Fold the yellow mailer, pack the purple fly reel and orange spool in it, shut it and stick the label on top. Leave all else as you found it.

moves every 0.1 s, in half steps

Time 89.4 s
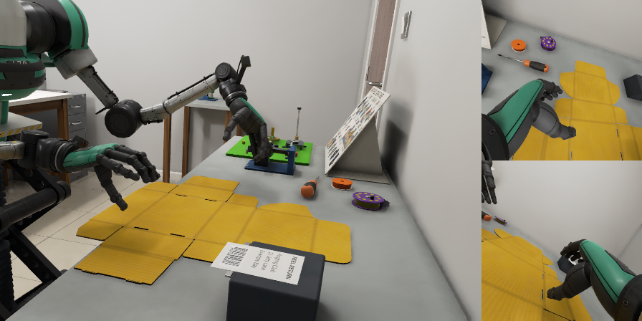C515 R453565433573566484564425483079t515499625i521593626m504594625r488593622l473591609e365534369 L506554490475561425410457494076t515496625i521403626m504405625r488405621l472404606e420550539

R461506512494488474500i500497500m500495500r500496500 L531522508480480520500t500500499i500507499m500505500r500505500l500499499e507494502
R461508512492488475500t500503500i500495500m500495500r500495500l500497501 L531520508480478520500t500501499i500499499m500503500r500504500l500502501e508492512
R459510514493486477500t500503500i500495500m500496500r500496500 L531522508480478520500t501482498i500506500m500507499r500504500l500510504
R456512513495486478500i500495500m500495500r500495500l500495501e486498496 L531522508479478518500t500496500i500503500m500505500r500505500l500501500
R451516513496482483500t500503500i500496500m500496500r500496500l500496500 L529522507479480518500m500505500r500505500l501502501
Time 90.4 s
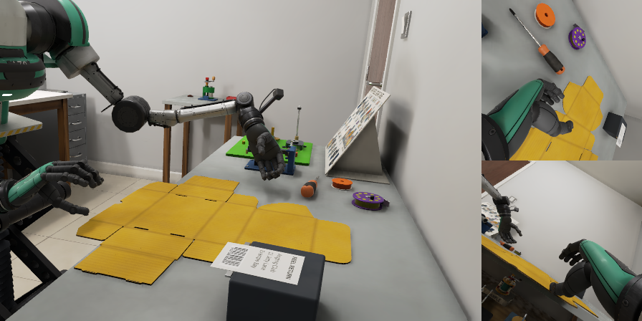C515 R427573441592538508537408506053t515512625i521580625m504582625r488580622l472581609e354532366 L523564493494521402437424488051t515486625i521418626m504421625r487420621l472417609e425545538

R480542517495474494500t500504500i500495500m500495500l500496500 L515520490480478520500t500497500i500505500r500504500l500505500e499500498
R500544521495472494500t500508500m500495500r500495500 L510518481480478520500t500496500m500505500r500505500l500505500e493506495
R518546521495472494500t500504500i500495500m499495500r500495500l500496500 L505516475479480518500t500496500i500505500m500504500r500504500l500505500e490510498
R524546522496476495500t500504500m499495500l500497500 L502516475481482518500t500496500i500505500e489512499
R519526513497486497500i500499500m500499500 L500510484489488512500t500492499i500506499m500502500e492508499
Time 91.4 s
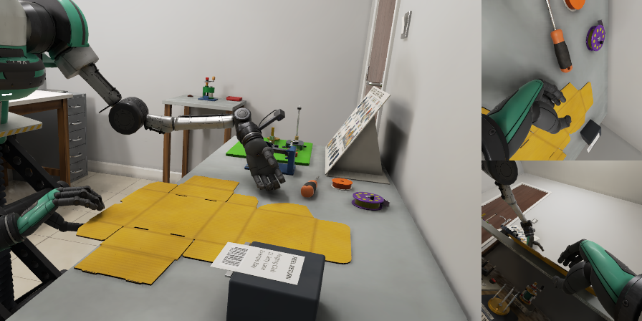C515 R428586448590533530528406520029t515526624i521569625m504571625r488572622l472575609e359536369 L526568487512502401455411493033t515477624i521429626m504428625r487427621l472425609e423547538

R525496508501508502500t500505500i500498500m500499500r500496500l500496500
R529496509500510503500t500499500i500499500
R529494509500512503500t500503500i500498500m500498500r500495500l500495500
R529494509500512503500t500500501m500498500r500498500l500498500
R526496509501510502500i500497500m500496500r500498500l500497500
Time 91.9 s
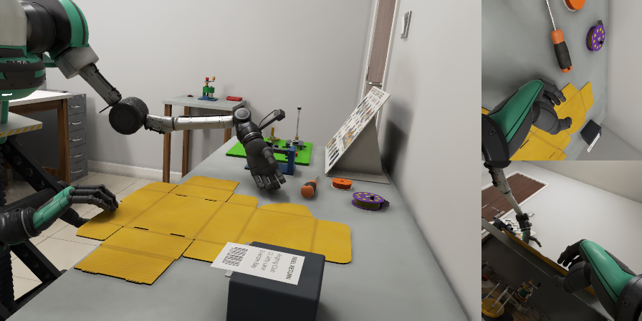C515 R435585449591535522531407517026t515528624i521568625m504569625r487567622l472569609e362538372 L526568487512502401455411493035t515479625i521428626m504428625r487427621l472425609e423547538

Rt500502500i500498500m500499500
R504500502t500508498i500495499m500498500
Rt500502499i501500500m500501500r500498500l500498500
Rt500504499i500499500m500499500r500496500l500496500
Rt500499501i500500501m500498500r500498500
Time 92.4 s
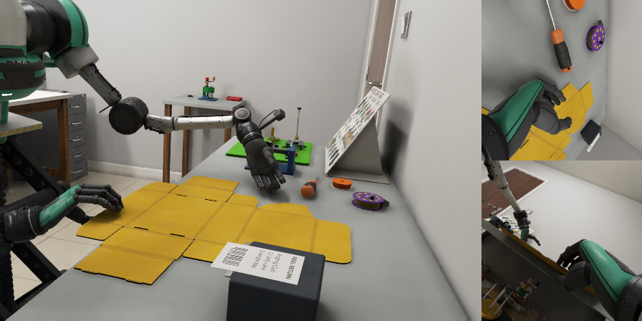C515 R437585450592535520532407516019t515532623i521565625m504567625r488565622l472566609e363540373 L526568487512502401455411493035t515479625i521428626m504428625r487427621l472425609e423547538

Rt500501501i500496500m500496500r500495500l501494500
Rt500502501i500496500m500496500r500495500l501494500
Rt500504500i500495500m500496500r500495500l500494500
Rt500505500i500496500m500496500r500495500l500494500
Rt500505500i500499500m500496500r500495500l500494500
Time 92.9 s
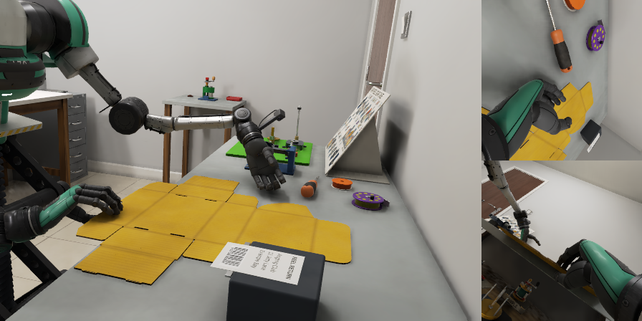C515 R437584450592535520532406516010t515535624i521560626m504562625r488558622l472558609e363540373 L526568487512502401455411493035t515479625i521428626m504428625r487427621l472425609e423547538

Rt500504500i500501500m500495500r500495500
Rt500504500m500495500r500495500
Rt499505500m500495500r500500499
Rt500501500i500498500m500500499r500499499l500502500
Rt500505498i500496499m500500499
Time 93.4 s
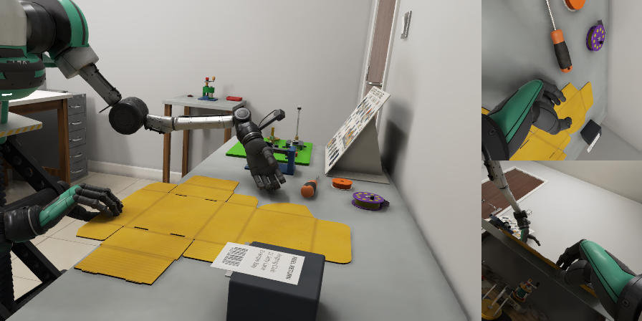C515 R437584450592534520532406516004t515540625i521561626m504557626r487555622l472553609e363539373 L526568487512502401455411493035t515479625i521428626m504428625r487427621l472425609e423547538

Rt501508496i500494498m500498498
Rt501509496i499494498m500496499
R500504500498500494500t501508497i499494498r501498499
R500510500494500484500m500496499
R500514500493500477500
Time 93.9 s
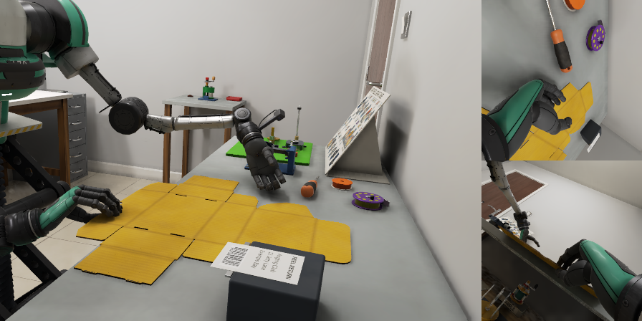C515 R437585450593530519526405517000t516543623i521559625m504557625r488554621l472555609e363541374 L526568487512502401455411493035t515479625i521428626m504428625r487427621l472425609e423547538

R502516499494500474500
R502518499494500474500e522522532
R503518500494500474500
R504518499494500474500
R504518499494502474500
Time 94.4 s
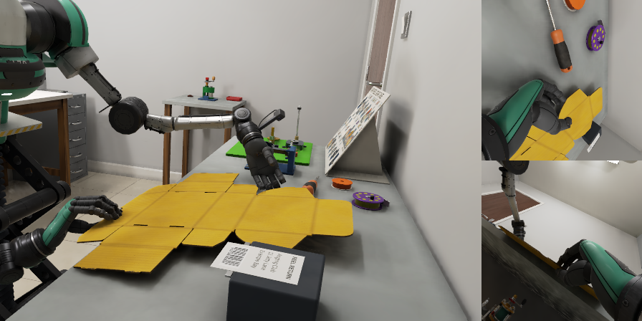C515 R438588450598507519503403523000t516543623i521559625m504557625r488554621l472555609e368547382 L526568487512502401455411493035t515479625i521428626m504428625r487427621l472425609e423547538

R504516499494502474500
R504516499492500475500
R502514499494500481500
hold
R500504500499500498500
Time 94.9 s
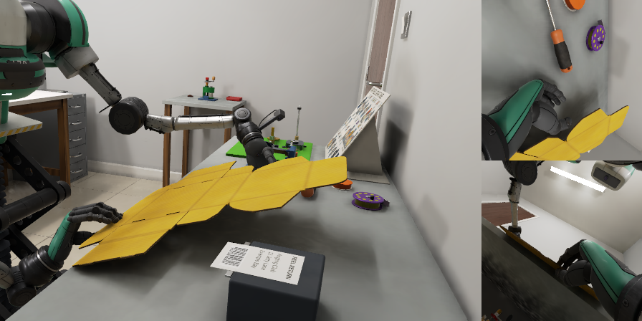C515 R438590450598489518485405527000t516543623i520559625m504557625r488554621l472555609e371551391 L526568487512502401455411493035t515479625i521428626m504428625r487427621l472425609e423547538

hold
Lt500499500i500502500
Rt501512495i500490497m501494497 L497478487500500497500t500496499i500503499m500501500r500502500l500503500e496504508
Rt501515494i500489496m501493497 L491448468498500494500t500499500r500501500l500501500e492508512
L489444457498500494500t500499500m499500500r500504500l500504500e493506501
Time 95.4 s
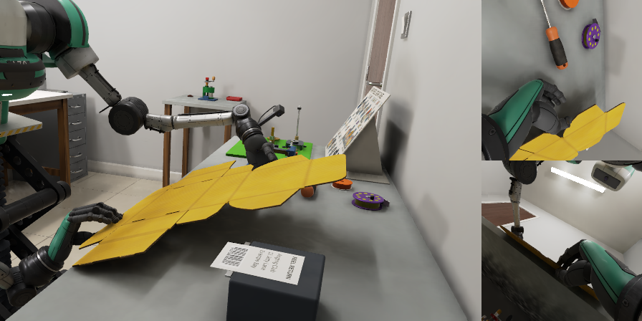C515 R438590450598489518484405528000t516543623i521559625m504557625r488554621l472555609e371551390 L525563484513501401453412493032t515476624i521431625m504428625r487428621l472426609e422548539

Rt501515494 L497468456499500496500t500494499i499504500m500501500r500505500l500505500e498502488
Ri499489496r500498499 L503488458t500498500i500501500m500503500r500502500l500503500e505496488
L505498459t500497500i500502500m500505500r500503500l500503500e509492495
L504498471t500498500i500501500m500501500e507492502
L502500487t501489498i500506499m500502499
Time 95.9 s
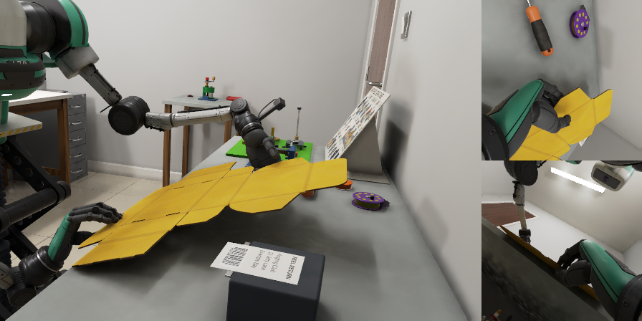C515 R438590450598489518484405528000t516544623i521559625m504557625r488554621l472555609e371551390 L525559474513500401452413494025t515473624i521433625m504432625r487433621l472431609e423547537

Lt500498500i499500500m500501500
Lt500492498i500503499m500504499r500503500l500503500
Lt499503501i500500501m500501501
Lt499499501i500502501m500504501r500505500l500506500
Li500502501m500504501r500505500l501506500
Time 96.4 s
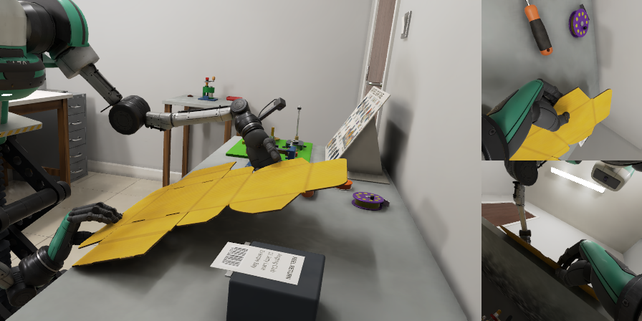C515 R438590450598489518484405528000t516544623i520559625m504557625r488554621l472555609e371551390 L525559473513500401452413494018t515468624i521437625m504434625r487436621l472435609e424546537

Rm500492496r500499500 Lt500498501i500505500m500505500r500505500l501506500
Lt500496500i500506500m500506500r500505500l500506500
Lt500495500i500506500m500506500r500505500l500505500
Lt500495500i500506500m500506500r500505500l500505500
Lt500495500i500506500m500506500r500505500l500505500
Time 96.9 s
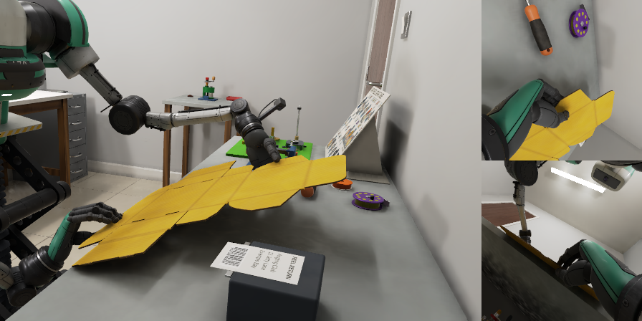C515 R438590450598489518484405528000t515544623i520559625m504557625r488554621l472555609e371551390 L525559473513500401452413494005t515463625i521444626m504443626r487444622l472444609e424546537

Lt500495500i500506500m500506500r500505500
Lt500497499i500503499m500501499r500506500l500504500
Lt501489496i499507497m500501498
Lt502482492i499511495m500503497
Lt502477490i499510495
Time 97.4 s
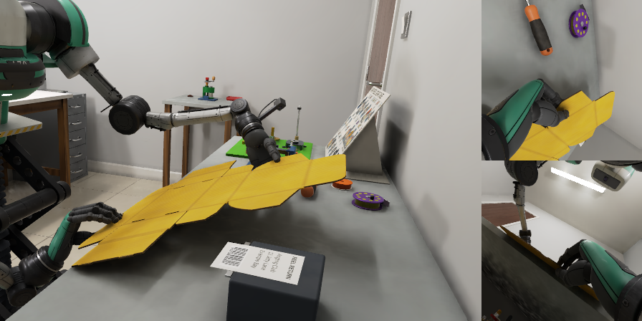C515 R438590450598489518484405528000t515544623i520559625m504557625r488554621l472555609e371551390 L525559473513500401452413494000t515462625i521448626m504448624r487451622l472449610e424546537

Lt502476490i500511495m500505498l500501500
R502498499502500512500 L498502501499500496500i499511495m501504499r500502500l500502500
R499490498506500526500 L496504501497504487500i499511495
R499484498509500535500 L494506502494506481500t502477491i499511495
R502482499510500539500 L493508501494506481500i500511495m500503499r501503498
